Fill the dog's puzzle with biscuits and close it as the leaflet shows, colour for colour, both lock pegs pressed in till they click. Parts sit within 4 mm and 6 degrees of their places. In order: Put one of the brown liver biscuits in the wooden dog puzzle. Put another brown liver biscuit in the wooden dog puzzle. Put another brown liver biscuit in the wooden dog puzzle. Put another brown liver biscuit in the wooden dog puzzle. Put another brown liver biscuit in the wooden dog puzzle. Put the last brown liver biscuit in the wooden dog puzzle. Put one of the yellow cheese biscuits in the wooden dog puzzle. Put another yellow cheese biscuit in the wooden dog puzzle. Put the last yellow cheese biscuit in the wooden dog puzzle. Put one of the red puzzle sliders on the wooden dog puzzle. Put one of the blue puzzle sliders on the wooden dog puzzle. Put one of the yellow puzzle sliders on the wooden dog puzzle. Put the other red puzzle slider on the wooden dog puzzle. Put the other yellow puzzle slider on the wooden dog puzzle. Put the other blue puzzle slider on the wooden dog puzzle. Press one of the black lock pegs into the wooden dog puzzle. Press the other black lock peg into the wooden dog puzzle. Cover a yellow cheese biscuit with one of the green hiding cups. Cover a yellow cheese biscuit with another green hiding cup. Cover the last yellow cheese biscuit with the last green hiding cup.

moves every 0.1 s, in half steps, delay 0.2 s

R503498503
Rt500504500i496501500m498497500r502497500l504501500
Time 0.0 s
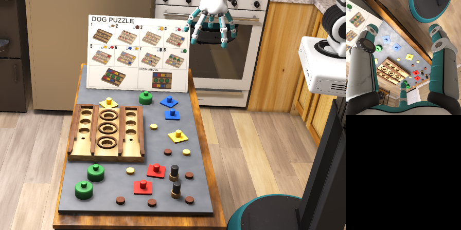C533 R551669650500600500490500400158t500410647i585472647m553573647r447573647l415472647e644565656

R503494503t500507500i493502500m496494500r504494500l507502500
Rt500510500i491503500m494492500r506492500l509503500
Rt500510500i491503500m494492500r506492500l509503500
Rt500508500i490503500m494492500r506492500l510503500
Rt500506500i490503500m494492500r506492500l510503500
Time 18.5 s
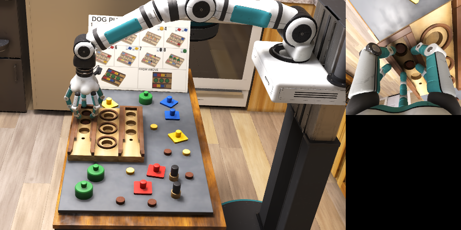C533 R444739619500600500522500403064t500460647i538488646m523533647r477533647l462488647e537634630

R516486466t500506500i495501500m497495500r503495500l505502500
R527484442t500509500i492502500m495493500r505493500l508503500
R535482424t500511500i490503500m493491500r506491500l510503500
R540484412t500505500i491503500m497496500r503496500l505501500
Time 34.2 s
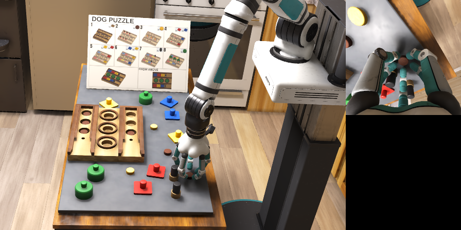C533 R539748553500600500498500400032t500476647i522493647m514519647r486519647l478493647e574597589

Rt500505500i494502500m497496500r503496500l506502500
R503500503t500501500i497501499m499499499r501499499l503501499
R503498503t500503498i493502496m496495497r504495497l507502496
R503482503t500506496i488503493m494491494r507491494l512504493
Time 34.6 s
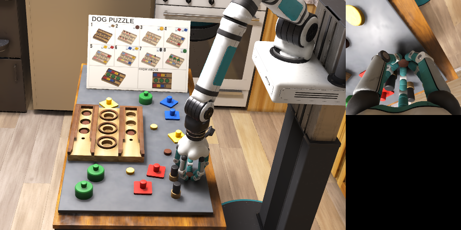C533 R539750553500600500498500400023t500481647i518494648m512516647r488516647l482494648e574597589

R502460504
R499434513i489503494l511503494
R496418529i490504494r506492495
R488420553
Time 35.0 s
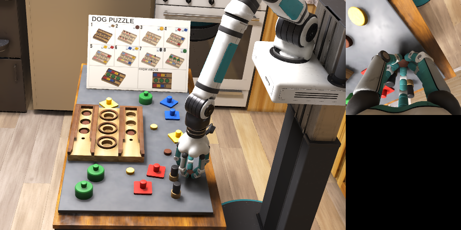C533 R539746553500600500498500400021t500482646i517494647m511515647r489515647l483495647e575595590

R478432577m494493495
R469452590
R459470595
R451486595
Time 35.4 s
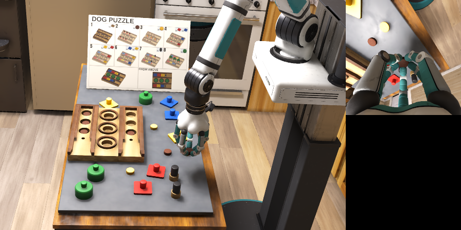C533 R536729563500600499498499400021t500482646i518494647m511515646r489515647l483494647e580583602

R444496594
R438504589
R433508585
R427514580
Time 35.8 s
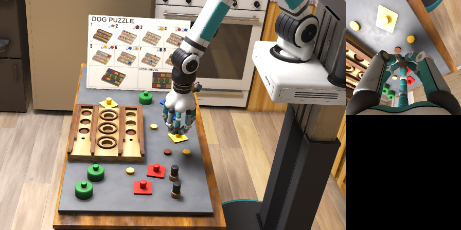C533 R526726584500600499498499400021t500482646i518494647m511515646r489515647l483494647e577580613

R421520574
R419524568
R418526563
R421526556
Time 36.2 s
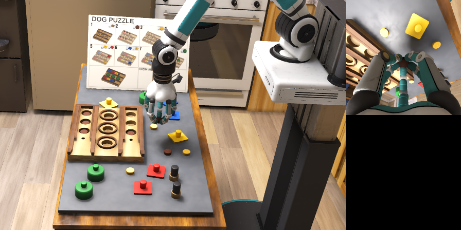C533 R509729601501600499498499400021t500482646i518494647m511515646r489515647l483494647e567585621

R429528547
R448526532
R467522519
R486512509
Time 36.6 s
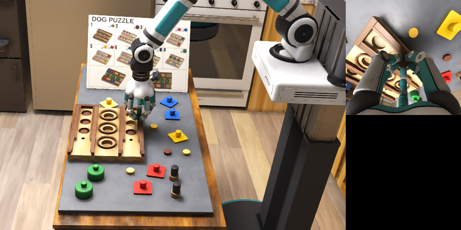C533 R492735612501600499498499400021t500482646i518494647m511515646r489515647l483494647e556594626

hold
hold
R502498501t500504498i492503496m496494497r504494496l508503495
R502502501t500501499i497501499m499498499r501498499l503501499
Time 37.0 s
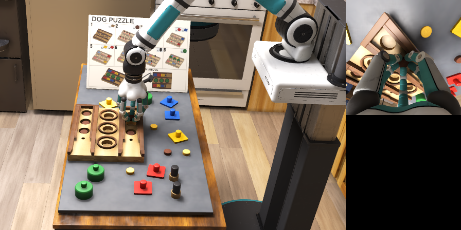C533 R487739615500600500498500400021t500482646i518494647m511515646r489515647l483494647e553598627

Rt500499500i501500500m500501500r500501500l499500500
R502498501
Rt500499500m500501500r500501500
Rt500499500i501500500m501501500r499501500l499500500
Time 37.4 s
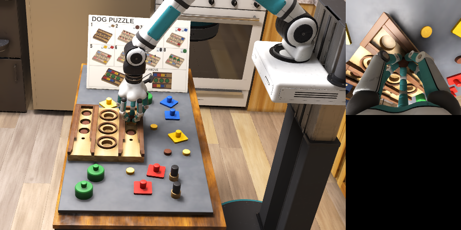C533 R487739615500600500498500400023t500481646i518494647m512516647r488516647l482494648e552599627

Rt500497500i503499500m502502500r498502500l497499500
R503496500t500494500i507498499m504505499r496505499l492497499
R512488492i505498499m503504500r497504500l494498499
R524478481r498503500
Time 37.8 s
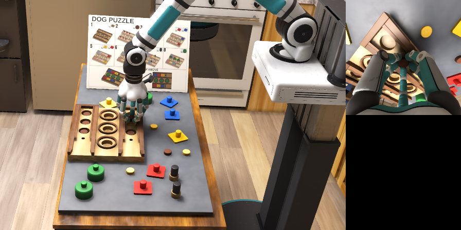C533 R487739615500600500498500400027t500479646i520494647m513518647r487517647l480494647e552599627

R544476462
R560480444
R574488434
R579496428
